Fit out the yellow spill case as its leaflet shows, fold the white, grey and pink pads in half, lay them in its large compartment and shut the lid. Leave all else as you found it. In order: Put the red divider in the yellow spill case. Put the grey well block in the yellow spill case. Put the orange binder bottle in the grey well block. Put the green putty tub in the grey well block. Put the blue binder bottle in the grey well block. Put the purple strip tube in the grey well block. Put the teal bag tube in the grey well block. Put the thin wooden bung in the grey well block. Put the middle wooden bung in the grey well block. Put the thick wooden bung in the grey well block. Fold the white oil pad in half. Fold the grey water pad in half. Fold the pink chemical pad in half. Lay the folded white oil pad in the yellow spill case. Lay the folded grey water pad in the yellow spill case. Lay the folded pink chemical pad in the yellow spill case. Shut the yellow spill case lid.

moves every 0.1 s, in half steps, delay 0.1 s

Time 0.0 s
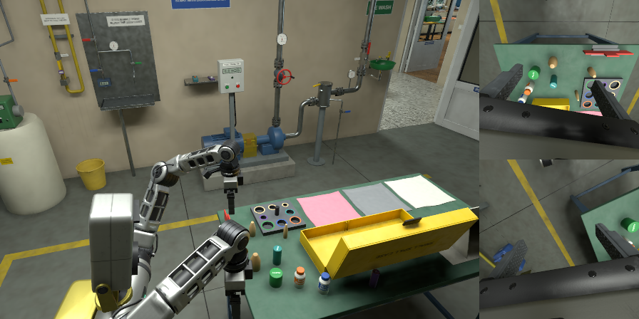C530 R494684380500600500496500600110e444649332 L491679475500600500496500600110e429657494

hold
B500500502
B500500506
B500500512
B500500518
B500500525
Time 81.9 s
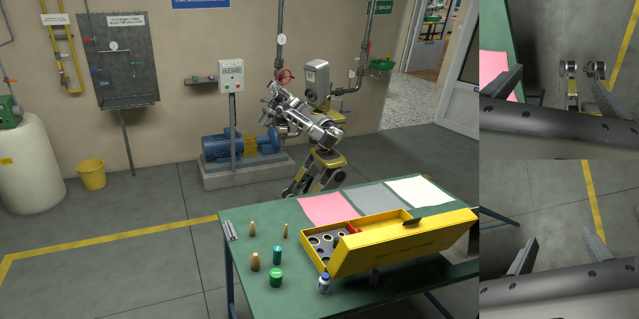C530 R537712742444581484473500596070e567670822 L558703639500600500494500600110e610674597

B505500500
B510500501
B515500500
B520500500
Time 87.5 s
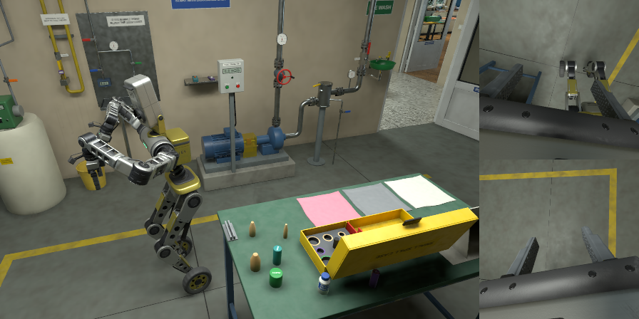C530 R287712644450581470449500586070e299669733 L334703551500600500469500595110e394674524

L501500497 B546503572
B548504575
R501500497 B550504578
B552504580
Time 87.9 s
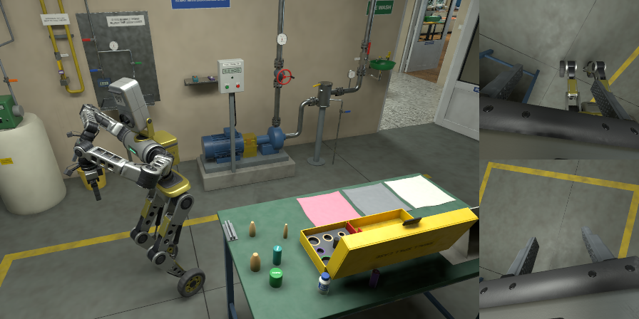C530 R274712610457581460432500573070e268669701 L340703529500600500449500586110e404674516

R500500500500498500500 B554504583
B555504585
R502500499 B556504586
B556504586
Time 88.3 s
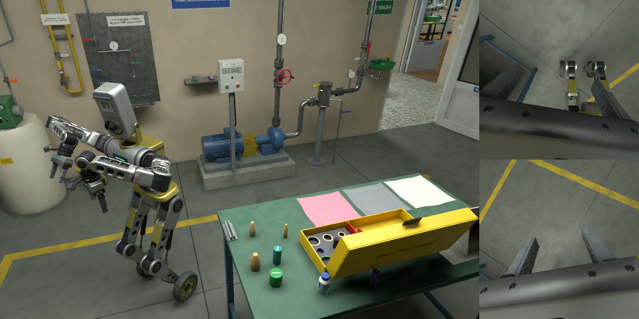C530 R268712568469581450415500553070e240670655 L352703506500600500430500571110e418674510

B556504586
B555505585
B555505584
B554504583
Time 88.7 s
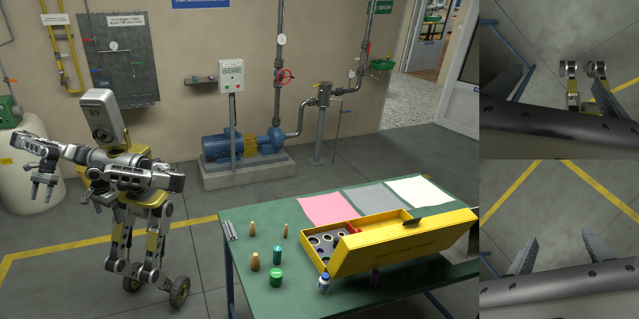C530 R273713525483581444405500530070e224669602 L371703486500600500414500551110e433674506

B552503581
B550504578
L501500502 B548504575
B546503571
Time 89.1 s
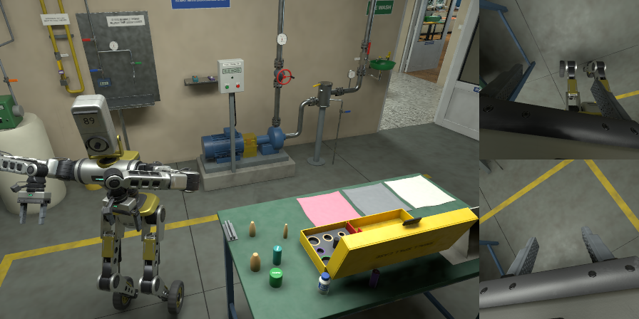C530 R288713487496581442400500507070e222669550 L392703473500600500404500529110e448674507

B544502566
B541502562
L500500500 B537502557
B533502552
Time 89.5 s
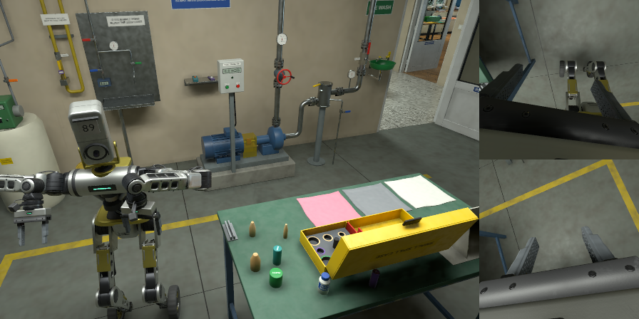C530 R307713459508581442401500487070e230669507 L411704465500600500400500510110e460675510

B530501546
R498500501 B526501540
B522501534
L498500501 B518500528
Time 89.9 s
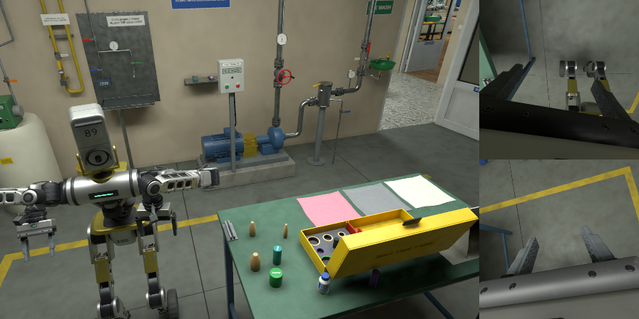C530 R322713443515581444403500474070e240669478 L425704463500600500400500497110e467675514

B514500521
R498500501500502500500 B509500514
R496498502 L499500498 B504500507
B504500502
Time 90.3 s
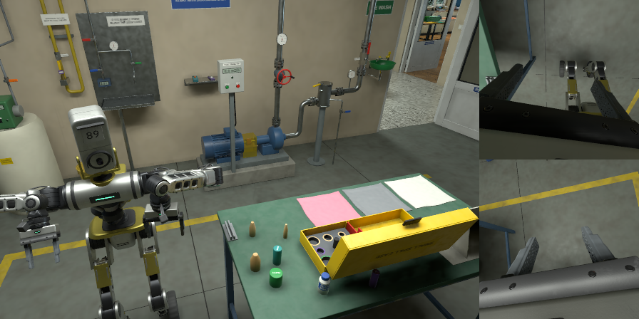C530 R329713437518581444405500469070e247669465 L430704462500600500400500491110e471674516

R498500501 L498498501 B512500500
B525500499
B539500500
B549500500
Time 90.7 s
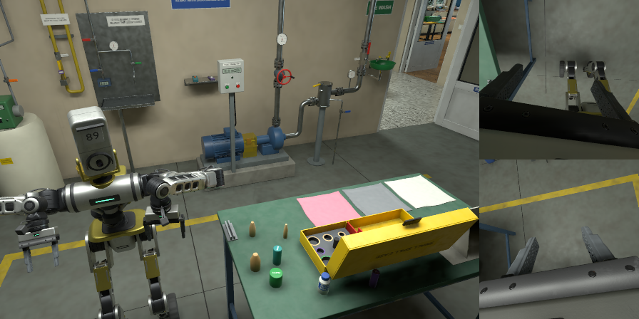C530 R331712431518581444405500470070e248669460 L432703456500600500400500491110e472674511

B557500500
B562500500
B565500500
B565500500
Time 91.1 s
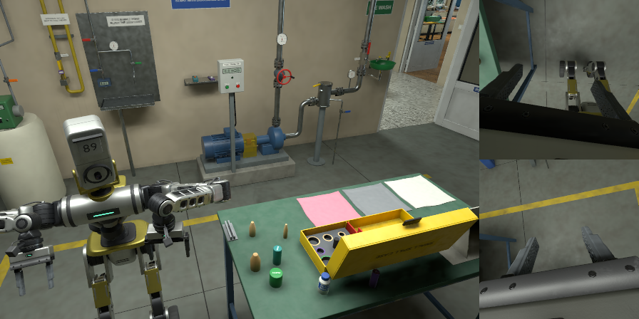C530 R338712407518581444405500470070e255669438 L440703432500600500400500491110e479674489

B563500499
B557500499
B550500500
B541500500
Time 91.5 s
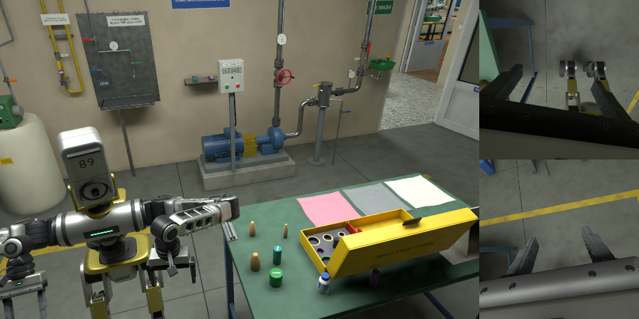C530 R346713382518581444405500470070e263669412 L447704407500600500400500491110e487674463

B530500500
B517500500
B505500501
B501500505
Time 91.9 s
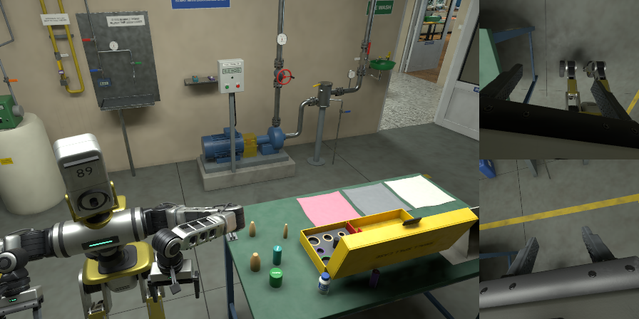C530 R349713371518581445405500470070e267669399 L451704396500600501400500491110e491674450

B502500511
B505500519
B507500526
B510500533
